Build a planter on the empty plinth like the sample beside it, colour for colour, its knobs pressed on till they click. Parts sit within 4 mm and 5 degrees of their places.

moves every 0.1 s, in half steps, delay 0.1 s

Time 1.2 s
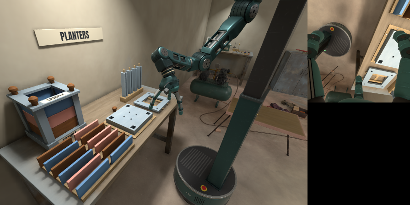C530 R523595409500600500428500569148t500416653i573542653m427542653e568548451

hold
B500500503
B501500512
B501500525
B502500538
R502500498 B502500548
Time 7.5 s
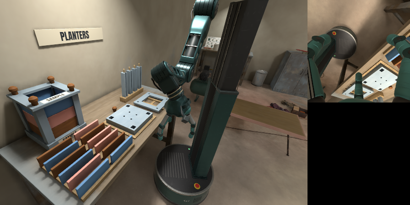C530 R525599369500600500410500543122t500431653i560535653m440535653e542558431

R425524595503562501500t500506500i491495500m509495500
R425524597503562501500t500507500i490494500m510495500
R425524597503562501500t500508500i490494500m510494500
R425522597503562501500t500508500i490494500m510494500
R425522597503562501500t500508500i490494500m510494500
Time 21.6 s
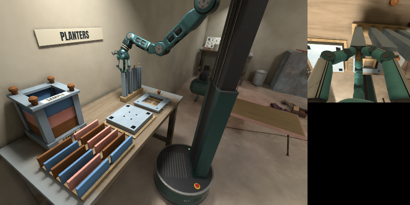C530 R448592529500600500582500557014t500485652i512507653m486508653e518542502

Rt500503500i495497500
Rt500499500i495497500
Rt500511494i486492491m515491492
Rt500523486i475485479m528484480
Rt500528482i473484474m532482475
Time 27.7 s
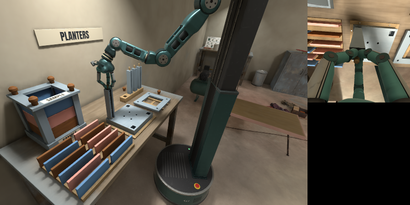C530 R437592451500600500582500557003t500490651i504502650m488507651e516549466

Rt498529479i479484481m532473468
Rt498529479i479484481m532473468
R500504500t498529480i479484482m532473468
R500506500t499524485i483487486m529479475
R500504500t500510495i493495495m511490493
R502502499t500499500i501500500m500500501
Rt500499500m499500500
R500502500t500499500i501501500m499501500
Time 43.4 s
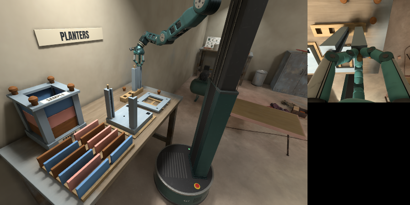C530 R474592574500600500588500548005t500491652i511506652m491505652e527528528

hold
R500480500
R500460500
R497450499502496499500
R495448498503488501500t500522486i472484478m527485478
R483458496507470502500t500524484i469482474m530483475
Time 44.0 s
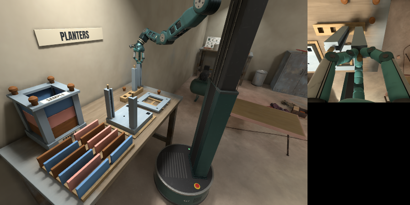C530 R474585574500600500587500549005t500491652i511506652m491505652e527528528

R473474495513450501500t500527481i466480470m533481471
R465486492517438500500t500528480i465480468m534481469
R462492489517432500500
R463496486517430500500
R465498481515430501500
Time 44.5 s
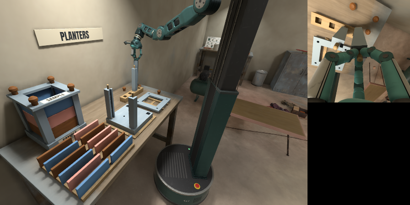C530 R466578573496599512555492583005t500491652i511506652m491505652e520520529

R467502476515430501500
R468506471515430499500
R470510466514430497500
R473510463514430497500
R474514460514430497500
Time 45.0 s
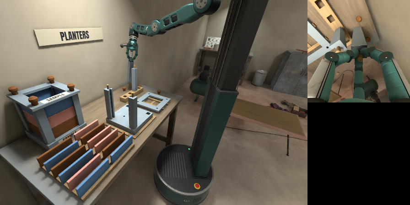C530 R457580566486597520492479597005t500491651i511506652m491505652e510512526

R476514460514430497500
R476514460513430495500
R476514460513430495500
R476512460511430496500
R479514461511430496500
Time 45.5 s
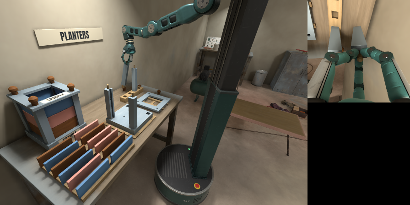C530 R450584556476595519433470568005t500491651i511506652m491505652e504515517

R481510460511430496500
R482506458511430496500
R483504455511430494500
R484500453510430492500t500527481m535481469
R488496451510430492500i465480467m535481468
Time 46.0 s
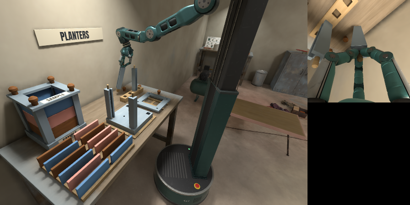C530 R445587544471595510405470508005t500491651i511506652m491505652e502522507

R493494447507428491500m535481468
R498490443507430491500m535481468
R502486442508430493500m535481469
R508484437507430491500i465480468m535482468
R515482432507430489500m535482468
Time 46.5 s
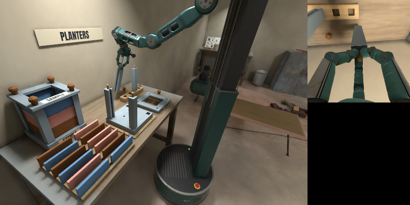C530 R443585529476597499420479444005t500491651i511506652m491505652e504532495

R521482430508428488500m535482468
R524482429508428488500m535482468
R528482427508430488500m535482468
R533482428509430490500m535482468
R535486429507430491500m535482468
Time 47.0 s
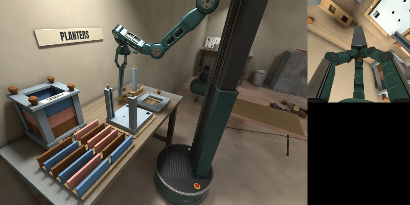C530 R449580510489599495471492405005t500491651i511506652m491505652e511544482

R535488429507430491500m535482468
R533492434506434493500m535482468
R529496442507440495500m535482468
R522502457505454496500m535482468
R517508470503468497500m535482468
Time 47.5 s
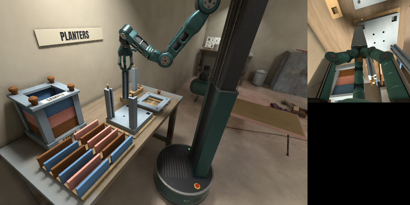C530 R458577491498600499533500406005t500491651i511506652m491505651e522553472

R509510484499484498500m535482468
R503510492497494499500m535482468
R500506500m535482468
Rm535482468
Rm535482468
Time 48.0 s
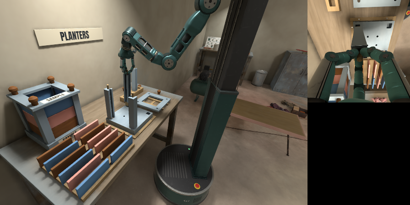C530 R461580487500600500548500412005t500491651i511506652m491505651e526555471

Rm535482468
Rm535482468
R499502503m535482468
R498504507500502500500i464480467m535482468
R499506509m535482468
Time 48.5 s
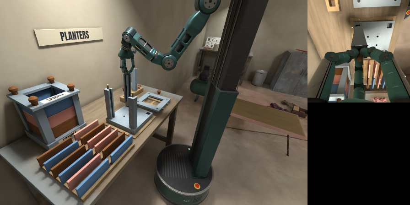C530 R461580487500600499548500412005t500491651i511506652m491505651e526555471

R500506506501502502500m535482468
R501508504m535482468
R500510500m535482468
R500510500m535482468
R500510500m535482468
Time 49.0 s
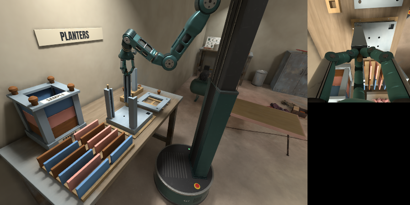C530 R460583489499600500546500411005t500491651i511506652m491505651e527556471

R500514500m535482468
R500500500500500500500t501527482i465480468m535482468
R500500500499500498500m535482468
Rm535482468
Rt501527481m535482468
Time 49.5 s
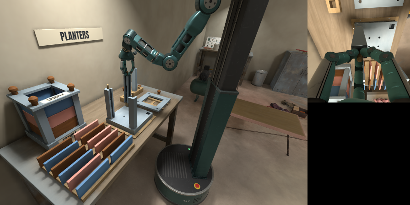C530 R460583489499600500546500411005t500491651i511506652m491505651e528556471

Rt501527481m535482468
R504496499t501527481m535482468
Rt501527481m535483468
R502492499i464480467m535483468
R500482500m535483468
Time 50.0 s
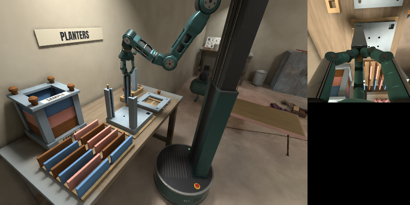C530 R461583489499600500546500411005t500491651i510506652m491505651e528556471

R499484498i464480467m535483468
R500492500m535483468
Ri464480467m535483468
Rt501527481i464480467m535483468
Ri464480467m535483468
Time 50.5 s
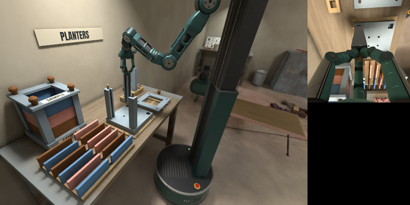C530 R461580489499600500546500411005t500491651i510506652m491505651e527555471

Ri464480467m535483468
Ri464480467m536483468
R500500500i464480467m536483468
Ri464480467m536483468
Ri464480467m536483468
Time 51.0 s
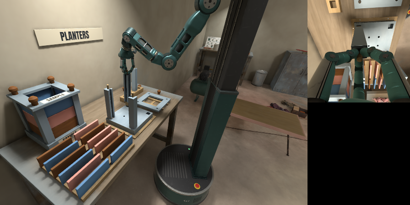C530 R460580489499600500546500411005t500491651i510506652m491505651e527555471

Ri464480467m536483468
Ri464480467m536483468
R500500500i464480467m536483468
R501502502i464480467m536483468
R503506503500502500500i464480467m536483468
R503508501i464480467m536483468
R500508500t501527482i464480467m536483468
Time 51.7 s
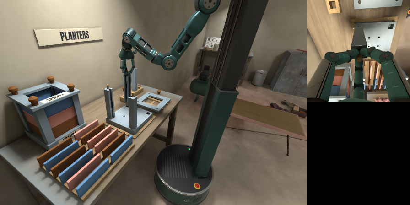C530 R461582489499600500546500411005t500491651i510506652m491505651e527555471

R500510500t501527482i464480467m536483468
R500510500t501527482i464480467m536483468
R500510500t501527482i464480467m536483468
R498510501t501527481i464480467m536483468
R499510503t501527481i464480467m536483468
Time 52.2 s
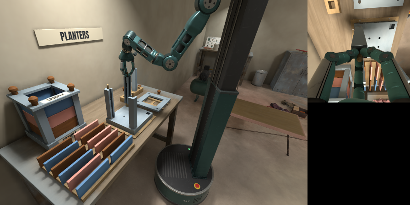C530 R461585489499600500546500411005t500491652i510506652m491505651e528556471

R499508503t501527482i464480467m536483468
R500508500t501527482i464480467m536483468
R500510500t501527482i464480467m536483468
R500510500t501527482i464480467m536483468
R500510500t501527482i464480467m536483468
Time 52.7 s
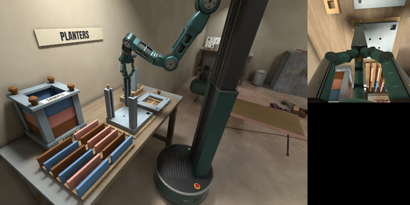C530 R460588489499600500546500411005t500491652i510506652m491505651e529556471

R500510500t501527482i464480467m536483468
R500510500t501527482i464480467m536483468
R500510500t501527482i464480467m536483468
R500510500t501527482i464480467m536483468
R500510500t501527482i464480467m536483468
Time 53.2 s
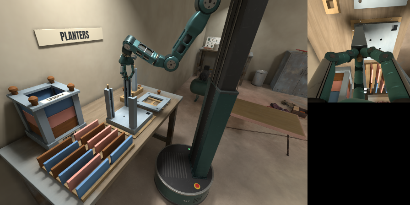C530 R460591489499600500546500411005t500491652i510506652m491505651e530557471

R502506499t501527482i464480467m536483468
Rt501527482i464480468m536483468
Rt501527482i464480467m536483468
R500506500t501527482i464480467m536483468
Rt501525483i466481469m534483470
Rt500513493i481490488m519491488
R500504500t500499500i499500500m501500500
R501502502i501500500m499500500
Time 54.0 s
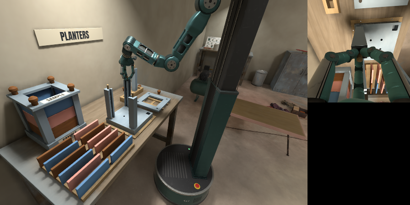C530 R460591489499600500546500411005t500491652i511506652m491505652e530557471

Rt500499500i501501500m499501500
R500492500t500499499i501501499m499501499
R502472499t500497500i502501500m498501500
R501454515500508500500t500489500i508505500m492504500
R502450540500520500500
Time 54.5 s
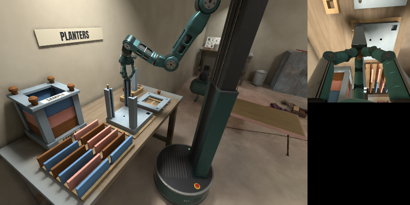C530 R460589489499600500546500411011t500488652i513508652m488507652e530557471

R503458571500536500500t500493500i505503500
R507474602499552498500
R508488617499560498500
R509494621501560497500
R511494620501560497500
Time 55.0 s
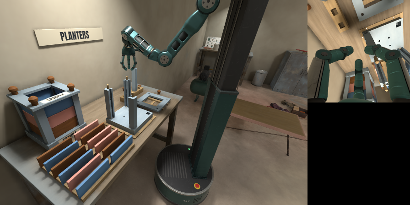C530 R462579511499600499509499400028t500478652i520511652m481511652e521551480

R510494618502560499500
R512496617502560499500
R512496617502560499500
R509500608502554499500
R507504592503546501500
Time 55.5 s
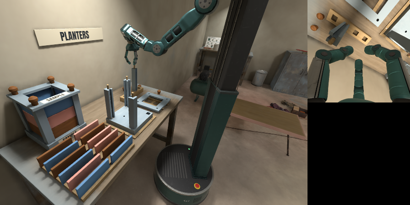C530 R465578544501600500453500412028t500478652i520511652m480511652e512539499

R505514564503534501500
R504524533500518500500
R502522512500508500500
hold
R499502498
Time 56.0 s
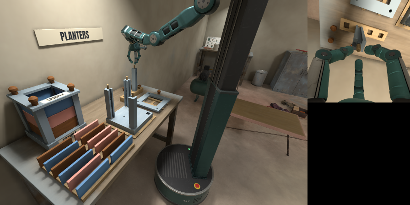C530 R466583559500600500431500428028t500478652i520511652m480511652e508528509

hold
hold
R498508501t500504500i497498500m504498500
R496518501
R496528501m504498500
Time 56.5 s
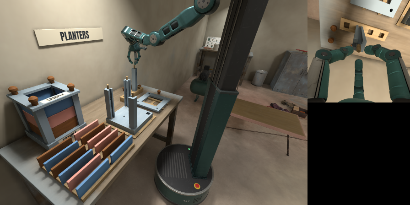C530 R466584559500600500431500428027t500479652i519511652m481511652e508529509

R498534501t500504500i497498500m504498500
R500532500t500504500i497498500m504498500
R500524500i497498500m504498500
R500516500t500504500i496498500m504498500
Rt500504500m504498500
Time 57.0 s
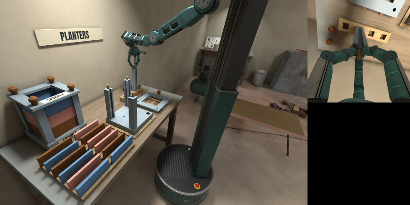C530 R465591559500600500431500428015t500485652i515509652m487508652e508527510

Rt500504500i496498500m504498500
Rt500499500i501500500m504498500
Rt500501500i499500500m501500500
Rt500513493i484491490m515491490
Rt500525485i471483478m527484478
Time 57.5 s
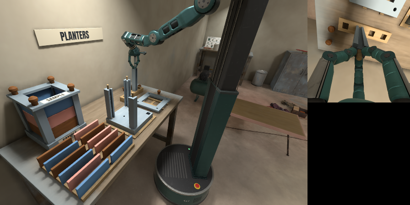C530 R465592559500600500431500428010t500487653i513508653m491505653e508527510

Rt500530479i465479468m534480468
Ri466480469m533481469
R500488500i466480470m532482470
R500470500t500523486i471483478m525485479
R497454499500502500500t500520488i474485482m522487483
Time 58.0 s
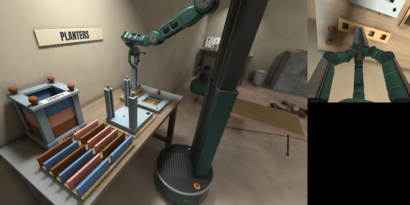C530 R465591559500600500431500428005t500489651i511507651m493504651e508528510

R497446497501506502500
R487456494502520506500t500523485i471483477m526485478
R474476486502540510500t500526482i468481473m529483474
R464496479499556515500t500529480i466479469m531482470
R461508476498566518500i466479469m531482471
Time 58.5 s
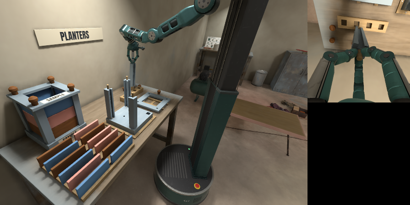C530 R461581557494600502417496444005t500489651i512507651m493504651e505524510

R462518474499568520500i466479469
R463524471499568520500i466479469
R468526467496568518500
R470526466497568520500i466479469
R472528466497568520500i466479469
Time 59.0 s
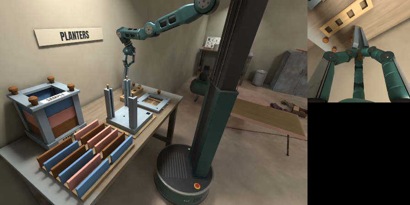C530 R451587549480598508402479505004t500489651i512507651m493504651e501516511

R474528465495568521500i466479469
R478524464491566522500i466478469
R481520462491566522500i466478469
R489514459491566522500i466478469
R498506454490566523500i466478469m531483472
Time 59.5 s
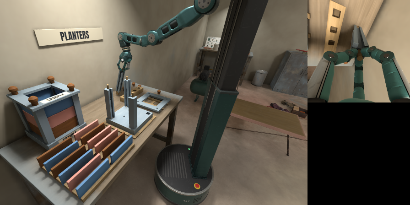C530 R444594539470593520431464563004t500489651i512507651m493504651e505527506

R510494447488566524500t501528481i466478469
R522482440485566523500t501528481i466478469
R538470432484564521500t501528481i466478469
R553460425483564517500t501528480i466478468
R565458418481562512500t501528480i466478468
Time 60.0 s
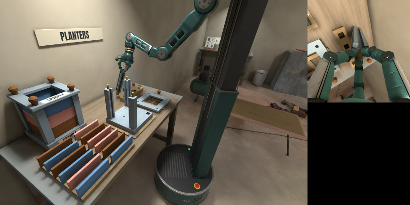C530 R450590523467590528488467594004t500489651i512507651m493504651e521548494

R575462414479560506500t501528480i466478468
R579470415477556500500t501528480i466478468m531483472
R580476418476552494500t501528480i466477468m531483472
R580480418476546492500t501528480i466477468m531483472
R580484417478540491500t501528480i466477468m531483472
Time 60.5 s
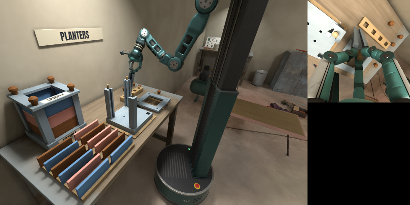C530 R472582499480595523539486591004t500490651i512507651m493504651e539560481

R579486415477536490500t501528480i466477468m531483472
R578486413476532488500t501528480i466477468m531483472
R572488419481528488500t501528481i466477468m530483473
R563492429482522487500t501528481i466477468
R548496446485514489500t501528481i466477468m530483473
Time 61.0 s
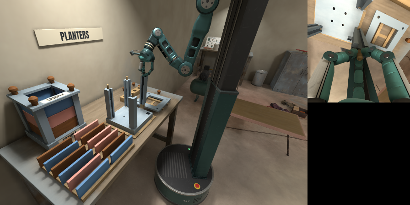C530 R493579475494600507564498577004t500490651i512507651m493504651e555564473

R535504461490508491500t501528481i466477468m530483473
R519508478495504493500t501528481i466477468m530484473
R508510493t501528480i466477467m530484473
R502508499t501528480i466477467m530484473
Rt501528480i466477467m530484473
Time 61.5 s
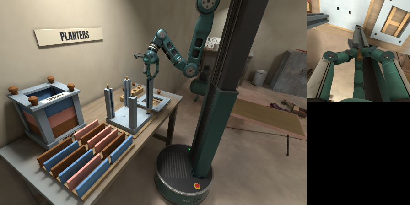C530 R500580467501600500568499573004t500490651i512507651m493504651e561565471

Rt501528480i466477467m530484473
Rt501528480i466476467
Rt501528480i466476467
R498500501t501528480i466476467m530484474
R495502504500502500500t501528480i466476467m530484474
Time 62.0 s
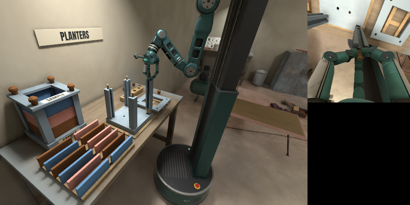C530 R500580467501600500568499573004t500490651i512507651m493504651e562565471

R491504505t501528480i466476467m530484474
R495508504t501528480i466476467m530484474
R498510501t501528480i466476467m530484474
R502510499t502528480i466476467m530484474
R502510499t502528481i466476467m529484475
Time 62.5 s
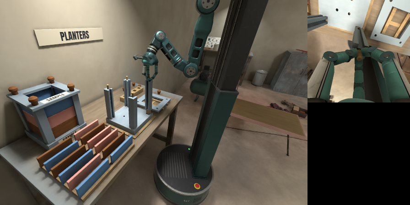C530 R499583468501600500569499573004t500490651i511507651m493504651e562565471

R502510499t502528480i466476467m529484474
R501510497t502528481i466476467m529484475
R502508495t502528480i466476467m529484475
R502508495t502528480i466476467m529485475
R502508495t502528480i466476467m529485475
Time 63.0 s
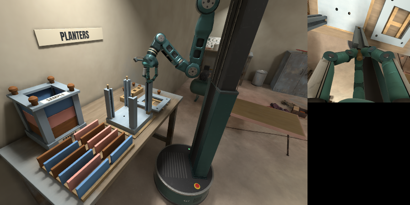C530 R499585467501600500569499573004t500490651i511507651m493504651e564565470

R503508492t502528480i467476468m529485475
R504510494t502528480i467476468m529485475
R501510497t502528480i467476468m529485475
R499510498t502528480i467476468m529485476
R500510500t502528480i467476468m529485476
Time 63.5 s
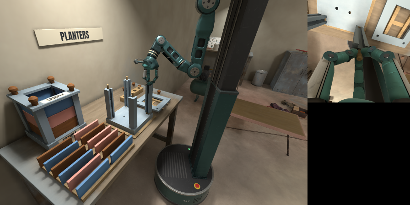C530 R500588466501600501569499572004t500489651i511507651m493504651e567565470

R500510500498500501500t502529480i467476468m529485476
R500510500t502529480i467476468m529485476
R502510499t502529480i467476468m529485476
R502510499t502529480i467476468m529485476
R500508500t502529480i467476468m529485476
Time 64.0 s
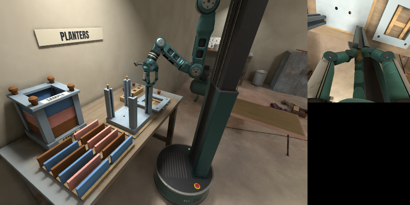C530 R500591466500600500569500573004t500490651i511507651m493504651e569565470

Rt502528480i467476468m529485476
Rt502528481i467476468m529485476
Rt502528480i467476468m528485476
Rt502528480i467476468m528485476
Rt501515492i481486487m516492490
Rt500500501i499500500m501500500
R500502500t500499500i501500500m499500500
Rt500499499i501501500m499501500
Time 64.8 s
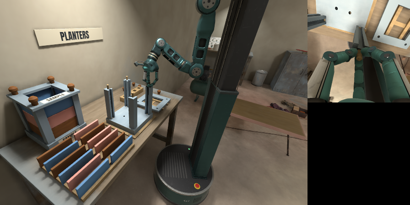C530 R500591466500600500569500572007t500488652i512507652m492505651e569565469

R498496501t500499499i501501500m499501500
R498482501t500498499i502501500m498501500
R496462500t500491500i508505500m489506500
R490448497t500488500i511506500m486508500
R478446498t500490501i508505501m489507501
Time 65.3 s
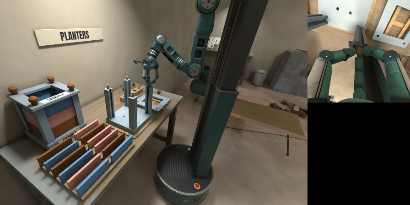C530 R499586466500600500569500572020t500482651i517510652m486508651e567565470

R461452498i503502501
R456462497
R465470498
R478480500
hold
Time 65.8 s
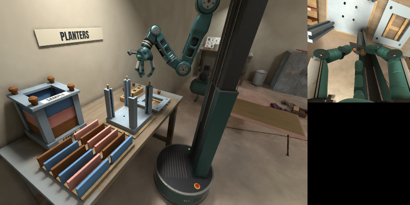C530 R490575466500600500569500572035t500474652i523513653m478513652e550563472

R500498500
hold
hold
B500500502
B500500508
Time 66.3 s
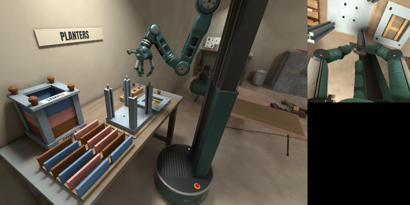C530 R490574466500600500569500573035t500474652i523513652m478513652e548563472

B500500518
B500500528
B500500537
R499500498 B500500545
R499500498 B500500553
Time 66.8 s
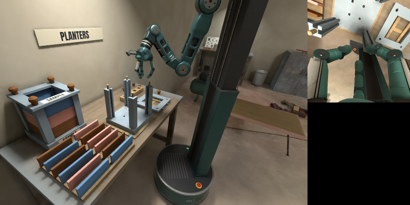C530 R491574456500600500562500579035t500474652i523513653m478513652e548563469

R500500498 B500500559
B500500564
B500500570
B500500574
B500500578
